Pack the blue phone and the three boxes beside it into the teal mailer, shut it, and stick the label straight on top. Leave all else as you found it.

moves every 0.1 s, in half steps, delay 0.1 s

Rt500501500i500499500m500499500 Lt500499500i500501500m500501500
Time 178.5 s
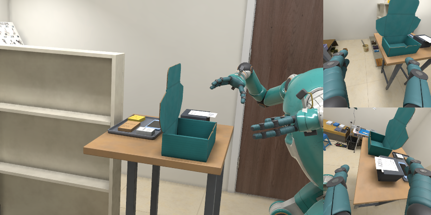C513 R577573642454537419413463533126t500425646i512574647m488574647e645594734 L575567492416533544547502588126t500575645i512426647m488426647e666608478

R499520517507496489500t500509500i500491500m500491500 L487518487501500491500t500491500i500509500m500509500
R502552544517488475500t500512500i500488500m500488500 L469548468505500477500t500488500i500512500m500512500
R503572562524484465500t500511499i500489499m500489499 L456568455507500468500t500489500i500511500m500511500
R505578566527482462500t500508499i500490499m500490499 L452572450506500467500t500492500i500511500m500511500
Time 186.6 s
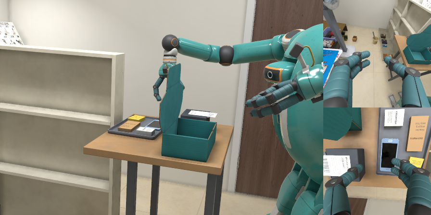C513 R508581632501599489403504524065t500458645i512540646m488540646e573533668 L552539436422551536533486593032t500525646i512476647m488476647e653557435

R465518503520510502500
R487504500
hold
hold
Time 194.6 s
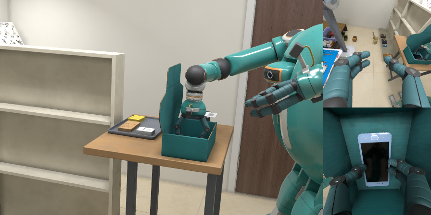C513 R532605566500600500403500525048t500467646i512532647m488532647e564546633 L552539436422551536533486593032t500525646i512476647m488476647e653557435

hold
hold
R498500501
Rt500508498i500494499m500494499
Rt500499500i500502500m500502500
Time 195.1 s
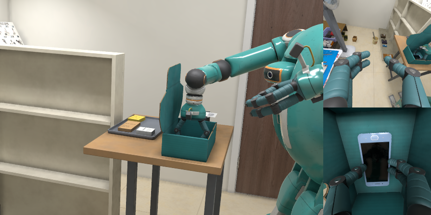C513 R532606566500600500403500525048t500467646i512532647m488532647e564547633 L552539436422551536533486593032t500525646i512476647m488476647e653557435

Rt500492500i500508500m500508500
Rt500490500i500509500m500509500
Rt500492500
Rt500497500i500503500
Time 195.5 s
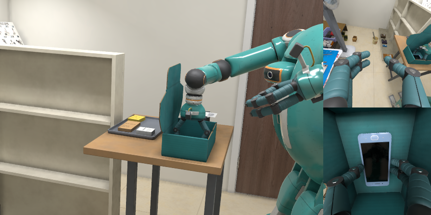C513 R532606566500600500403500525064t500458646i512540647m488540647e564547633 L552539436422551536533486593032t500525646i512476647m488476647e653557435

Rm500501500
R500492500500502500500
R503452501497512503500e494476515
R502412508494522506500
R506398523492528509500
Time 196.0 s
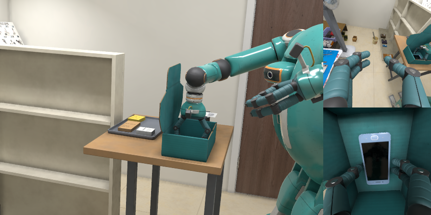C513 R532599566498600498405499531066t500458646i512541647m488541647e563542636 L552539436422551536533486593032t500525646i512476647m488476647e653557435

R510416537492530509500
R507450527496520506500
R504484511
R500500500
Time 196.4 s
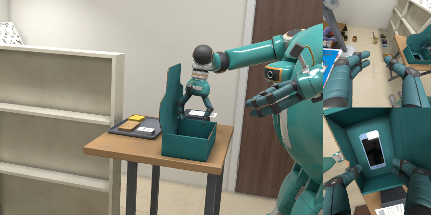C513 R534584572492600495412495547066t500458646i512541647m488541647e563539643 L552539436422551536533486593032t500525646i512476647m488476647e653557435

hold
hold
hold
R509494541496514506500t500492500i500509500m500508500
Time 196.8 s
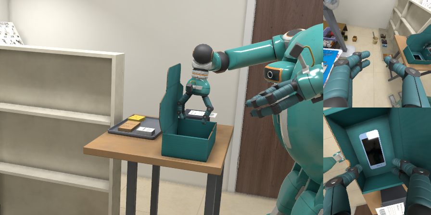C513 R534584571492600495412495547066t500458646i512541647m488541647e563539643 L552539436422551536533486593032t500525646i512476647m488476647e653557435

R517490585493530511500t500483500i500517500m500517500
R522492606491536511500t500477500i500523500m500523500
R522496606491536511500t500476500i500523500m500523500
R521498605491536511500t500485500i500517500m500517500e566500605
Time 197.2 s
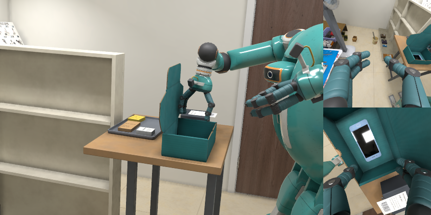C513 R537583589484598492424492564105t500438646i512560647m488560647e573542664 L552539436422551536533486593032t500525646i512476647m488476647e653557435

R521498605491536511500t500492499i500510499
R518496606491536511500i500506499
R511498604491536511500i500501500
R486498599491536511500i500499500
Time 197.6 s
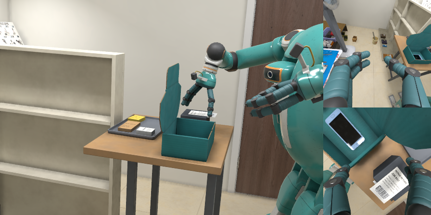C513 R541582608474596491442492581126t500427646i512574647m488573647e586541680 L552539436422551536533485593032t500525646i512476647m488476647e653557435

R460500591492534509500
R431502573496530508500
R410504554498524507500
R397504538497520505500e468500479
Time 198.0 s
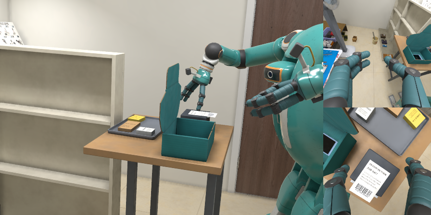C513 R531582629465593494466493594126t500426645i512573647m488573647e597539690 L552539436422551536533486593032t500525646i512476647m488476647e653557435

R391506527499520504500
R390508517499520504500
R390512504499522504500
R390516485499524504500
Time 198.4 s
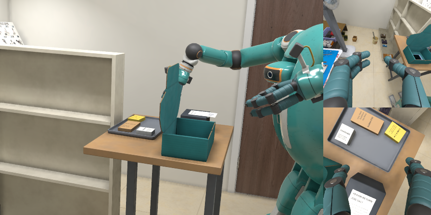C513 R510583635462592498479493598126t500426645i512573647m488573647e589540684 L552539436422551536533486593032t500525646i512476647m488476647e653557435

R395522467500528506500
R400524452498530507500
R405528440498532507500
R412528436501532508500e440492385
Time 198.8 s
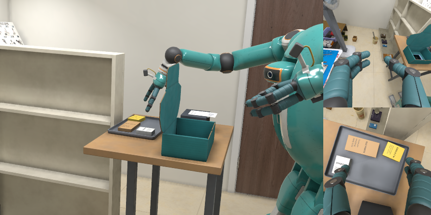C513 R485588628459591506502495600126t500426645i512573647m488573647e571542660 L552539436422551536533486593032t500525646i512476647m488476647e653557435

R418526436501530508500
R447516458500518506500
R481508481
hold
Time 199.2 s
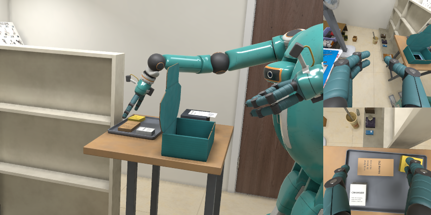C513 R471593619457590513519495598126t500426645i512573647m488573647e564540643 L552540436422551536533486593032t500525646i512476647m488476647e653557435

hold
R501536497t500502501i500498500m500497500
R503570495500498500500t500504501m500498500
R503568497t500508503i500495502m500496502
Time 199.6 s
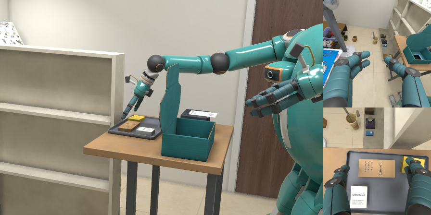C513 R471595618456589513519496598126t500427645i512572647m488572647e564541642 L552539436422551536533486593032t500525646i512476647m488476647e653557435

R500540500t500501500i500499500m500501500
R500518500t500504501i500496501m500496501
R502508499t500498499i500501499m500502499
Rt500504501i500498501m500498501
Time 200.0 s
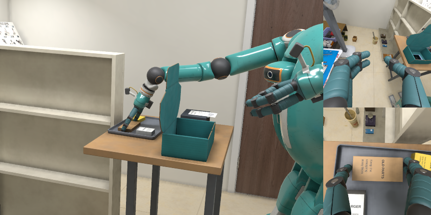C513 R471606618457589512519496598119t500432647i512568648m488569648e565545640 L552539436422551536533486593032t500525646i512476647m488476647e653557435

Rt500496499i500503499m500501499
Rt500501499i500498499m500499499
Rt500509499i500491499m500492499
Rt500510499i500490499m500491499
Rt500504500i500501500m500501500
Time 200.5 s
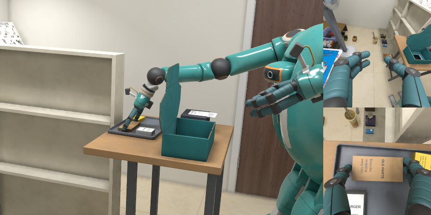C513 R471606618457589512519495598115t500434646i512565647m488568647e565546640 L552539436422551536533486593032t500525646i512476647m488476647e653557435

Rt500500501i500503501m500498502
Rt500503502i500500501m500493503
R500498500t500505502i500495501m500490503
R500486500i500496501m500493502
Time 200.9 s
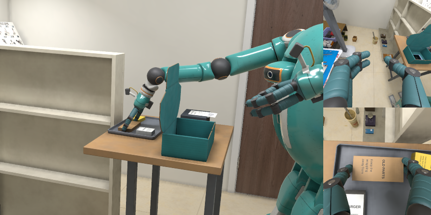C513 R471606618457589512519495598114t500435646i512563648m488568647e565546640 L552539436422551536533486593032t500525646i512476647m488476647e653557435

R500470500t500508501i500495500m500491501
R499450498
R501442496t500508501i500497500
R499458496t500509501i500496501m500490502
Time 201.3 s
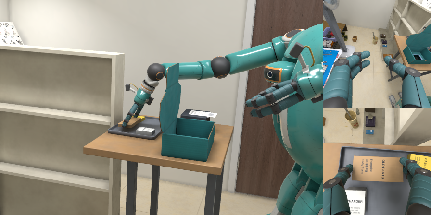C513 R471598618456589512519496598110t500436646i512559648m488567647e564542642 L552539436422551536533486593032t500525646i512476647m488476647e653557435

R500484500
hold
hold
R529486524498486501500e521504565
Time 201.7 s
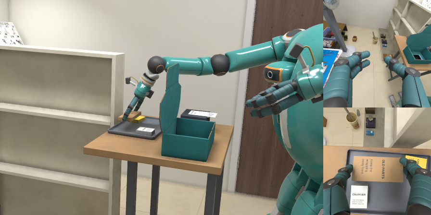C513 R471594618457589512519495598110t500436646i512559648m488567647e564542642 L552539436422551536533486593032t500525646i512476647m488476647e653557435

R560474548497472503500e545510618
R578468565497466503500e563508635
R583466561497464503500
R589468553497464503500
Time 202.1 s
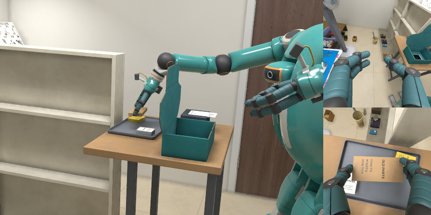C513 R484589627453588502500497600110t500436646i512559648m488567647e576543668 L552539437422551536533486593032t500525646i512476647m488476647e653557435

R594470543497466503500
R602476528498468501500
R604482510498472501500
R605488493498476501500e572482559
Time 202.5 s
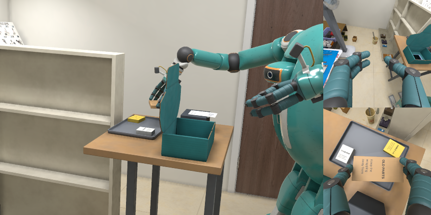C513 R502584634452587491478499598110t500436646i512559648m488567647e589542683 L552539436422551536533486593032t500525646i512476647m488476647e653557435

R606494482498480501500e567480550
R605496474498482501500
R601498469498484501500
R589496450497488499500
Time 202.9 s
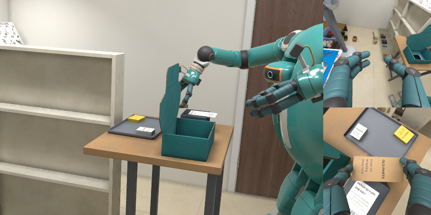C513 R527582630454587481462499592110t500436646i512559648m488567647e606538695 L552539436422551536533486593032t500525646i512476647m488476647e653557435

R572498430499494498500
R542502411501502497500
R513502397501508497500
R491502394503514497500
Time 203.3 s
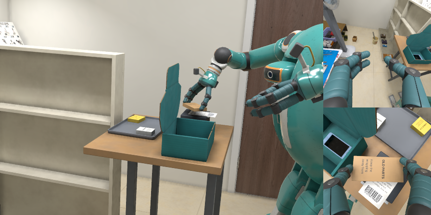C513 R540582614454587480460500592110t500436646i512559648m488567647e598546688 L552539436422551536533486593032t500525646i512476647m488476647e653557435

R480502393503516497500e401536396
R476504394503518497500e409526389
R476504394501518497500e422520384
R476504394501518497500e434514383
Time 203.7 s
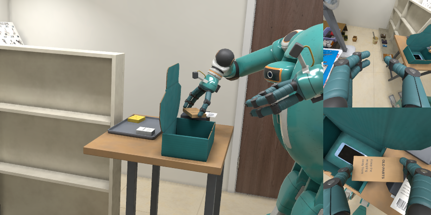C513 R535582591454588488472498596110t500436646i512559648m488567647e578552664 L552539436422551536533486593032t500525646i512476647m488476647e653557435

R477504396504518499500e445508381
R479526408504518499500e465512392
R482554424501518497500e485522410
R488578451501518497500m500489502e504532440
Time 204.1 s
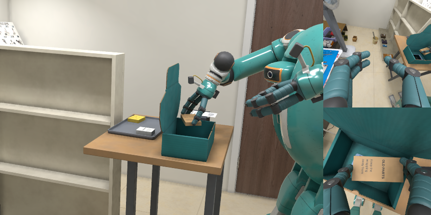C513 R530587570454589497485496599110t500436646i512559648m488567647e570555641 L552539436422551536533486593032t500525646i512476647m488476647e653557435

R495592478502514499500e517538467
R500576494502508499500e517532488
R500544500e512518498
R500520500e507508502
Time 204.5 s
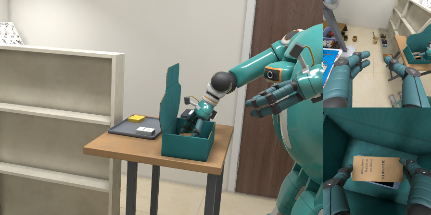C513 R529602566455589502494495600110t500436646i512559648m488567647e572561636 L552539436422551536533486593032t500525646i512476647m488476647e653557435

Re503502503
hold
hold
Rt500508501i500498500m500491502
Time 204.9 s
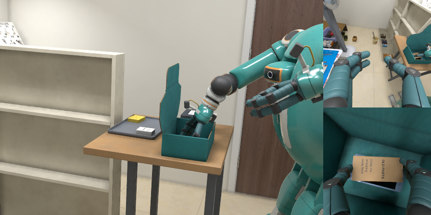C513 R529604566455589501494495600110t500436646i512559648m488566647e573562636 L552539436422551536533486593032t500525646i512476647m488476647e653557435

R500500500500502500500t500503501i500499500m500496501
Rt500499500i500501500m500501500
R500500500500500500500t500498500i500502500m500502500
Rt500497500i500504500m500503500
Rt500497500i500504500m500503500
Ri500504500
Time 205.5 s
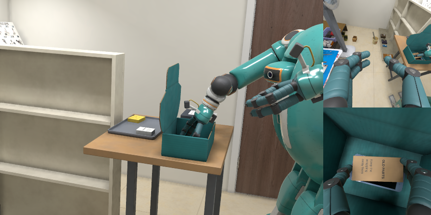C513 R529604566455589502495495600118t500431646i512563648m488571646e573562636 L552539436422551536533486593032t500525646i512476647m488476647e653557435

Rm500499500
R500498500m500498500
R501462502498494501500
R500416506497488499500e480464517
R506396523497482499500t500499500i500501500e478454535
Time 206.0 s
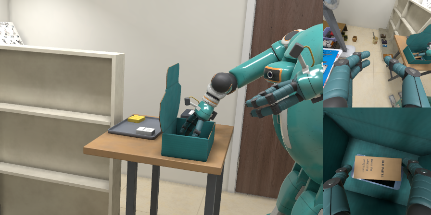C513 R529596566455589499490496599119t500431646i512565648m488569646e571558638 L552539436422551536533486593032t500525646i512476647m488476647e653557435

R511406541497480497500i500503499e488458552
R510442537497486497500
Ri500503499
R501498502
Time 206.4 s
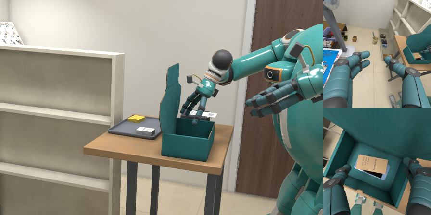C513 R531582572457590493480499598121t500430645i512567647m488569646e570553646 L552539436422551536533486593032t500525646i512476647m488476647e653557435

hold
hold
hold
R512496544500488500500t500507500i500494500m500492500
R523492591497478499500t500513500i500488500m500487500
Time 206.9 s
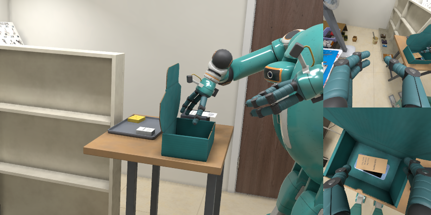C513 R531582573457590492479499598121t500430645i512568647m488569646e571553650 L552539436422551536533486593032t500525646i512476647m488476647e653557435

R529494615495476497500i500489500m500488500e562490631
R531496614495476497500t500508500i500489500m500488500e574480630
R530496610495476497500t500504500i500490500m500494500e584472622
R523496610497476497500t500504500i500496500m500495500
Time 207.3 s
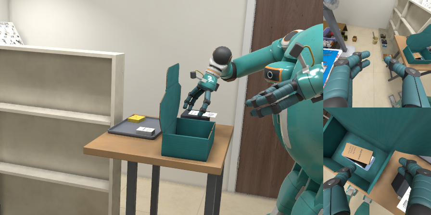C513 R538581596460590482462502593093t500444646i512554647m488553646e587549677 L552539436422551536533486593032t500525646i512476647m488476647e653557435

R502498611497482499500t500506500i500496500m500495500
R478498608498488501500t500497500i500499500m500498500
R447500591501500502500t500501500i500494500m500495500
R422502572501510504500t500503500i500498500m500499500
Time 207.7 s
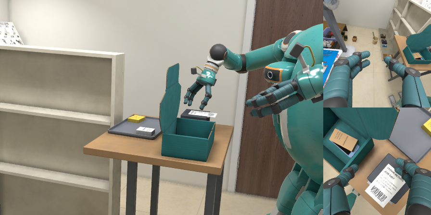C513 R537580620463590476452503587086t500446646i512549647m488549646e602541692 L552539436422551536533486593032t500525646i512476647m488476647e653557435

R404502554501516504500t500506500m500499500
R397504544504520505500i500498500m500498500
R395506540504524505500i500501500m500501500
R397508540504526505500t500502500i500498500m500498500
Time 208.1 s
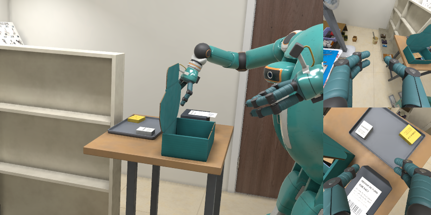C513 R516581631458589482463501593079t500451646i512547647m488547646e595542688 L552539436422551536533486593032t500525646i512476647m488476647e653557435

R401512538504528507500t500500499i500501500m500501500e454502462
R406518535507534508500e455502460
R419524530507538508500
R433530526505538509500
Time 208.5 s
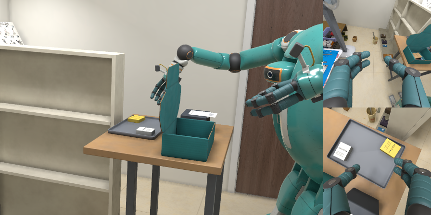C513 R497583639453588493481498598078t500451645i512547647m488547646e588542681 L552539436422551536533486593032t500525646i512476647m488476647e653557435

R442530523506538511500
R446528522506540511500
R448528521505540509500
R452528520506536506500
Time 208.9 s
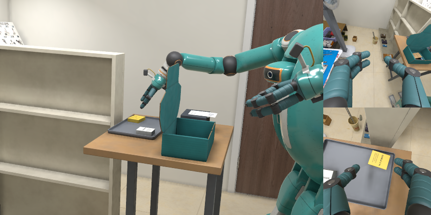C513 R482590646448584513513493599079t500451645i512547647m488548646e579546669 L552539436422551536533486593032t500525646i512476647m488476647e653557435

R470518512504522505500
R490506503
R501500502501502502500
hold
